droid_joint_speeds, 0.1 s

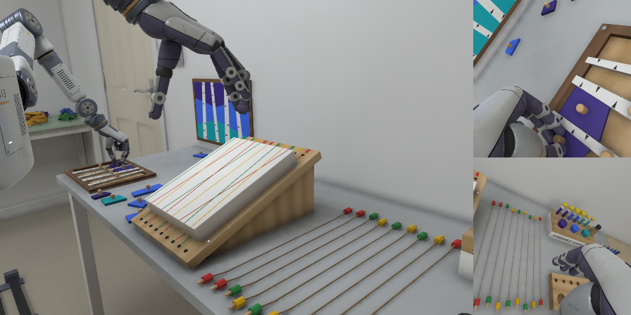R joints -2 115 19 111 102 -63 30, 489 -388 332, 0 0 -100, 100 0 0, 96, tips 15 -12 123, 21 106 124, 4 106 125, -13 107 122, -28 104 102. L joints 10 127 -68 123 122 3 -19, 284 533 37, -10 4 -99, -99 -3 10, 5, tips 15 -35 125, 24 -56 126, 6 -55 125, -10 -40 64, -22 -39 58. Torso joints 615. Base. Camera 423 -898 397, 21 94 -27, 97 -24 -5

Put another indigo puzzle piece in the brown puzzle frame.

[0.01, -0.01, -0.01, 0.00, 0.00, -0.01, -0.01, 0.00, 0.000, 0.000, 0.000, 0.000, 0.000, 0.000, 0.000, 0.000, 0.000, 0.000, 0.000, 0.000, 0.000, 0.000, 0.000, 0.06, -0.01, -0.07, 0.02, -0.02, 0.06, -0.01, 0.98, 0.000, 0.000, 0.000, 0.000, 0.000, 0.000, 0.000, 0.000, 0.000, 0.000, 0.000, 0.000, 0.000, 0.000, 0.000, 0.000, 0.000, 0.000, 0.00]
